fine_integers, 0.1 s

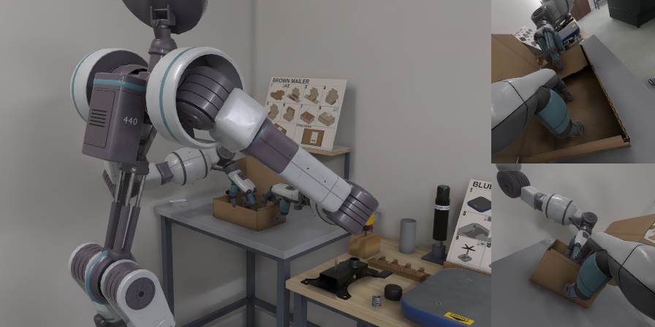R 645 148 60, 1 61 -79, 1 79 61, 30, tips 21 23 152, 22 92 154, 9 55 83. L 649 295 23, 0 0 -100, -16 99 0, 38, tips 22 -17 153, 21 -98 154, 8 -54 93. Base. Camera -731 -1121 637, 69 70 -21, 71 -70 0
64524,14767,5985,149,29657,10103,2963,2068,2329,15250,2179,9213,15404,876,5452,8313,64941,29482,2287,-2584,31263,-23,3847,2206,-1709,15327,2105,-9780,15431,832,-5411,9272,0,0,0

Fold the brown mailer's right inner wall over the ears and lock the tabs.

64710,15632,4544,208,29946,9584,2699,2147,2568,15244,2224,9192,15459,876,5452,9213,64848,29541,287,-2692,31339,-80,3536,2527,-2079,15375,2139,-9896,15503,838,-5436,9309,-16,2,2
